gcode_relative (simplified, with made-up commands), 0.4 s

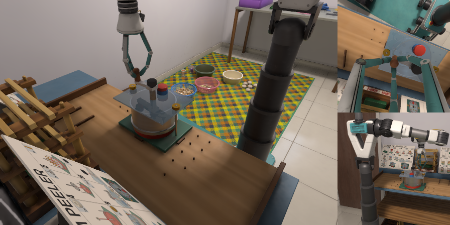R 422 -370 225, 0 0 -100, 16 99 0, 14, tips 0 -12 198, 14 8 199, -11 7 199. Base. Camera 866 172 567, -60 -53 -60, -65 76 -2

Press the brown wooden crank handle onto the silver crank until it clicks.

G91 G1 X0.5 Y1.4 Z3.5 A0.0 B0.0 C0.0 S0.0
M100 (thumb) 0.0 -4.0 1.1
M100 (index) 3.1 2.3 2.2
M100 (middle) -4.2 2.5 2.4
